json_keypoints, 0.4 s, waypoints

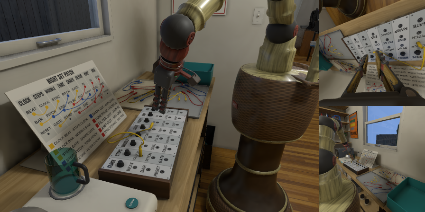R 625 346 1016, 9 -44 -89, 57 75 -32, 24. Base. Camera 687 1012 1318, -7 -90 -42, -100 8 0
{"arm": {"points": [614.4, 399.2, 1123.0, 612.2, 329.1, 1023.1, 637.6, 362.5, 1009.0]}, "base": [0.0, 0.0, 0.000]}

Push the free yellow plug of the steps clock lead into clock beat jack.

{"arm": {"points": [640.0, 329.6, 1131.6, 617.9, 303.6, 1014.5, 661.3, 312.8, 1012.6]}, "base": [0.0, 0.0, -0.001]}
